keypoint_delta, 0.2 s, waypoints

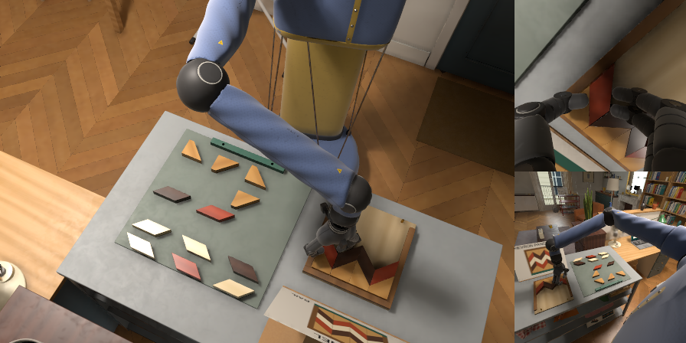R 237 1373 499, -1 100 0, 94 1 35, 35, tips 0 -30 159, 15 27 160, -15 28 160. Camera 1411, 1 88 48, 100 -2 0

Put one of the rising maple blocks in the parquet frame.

R499498500505499502496499498t500500500i500500500m500500500
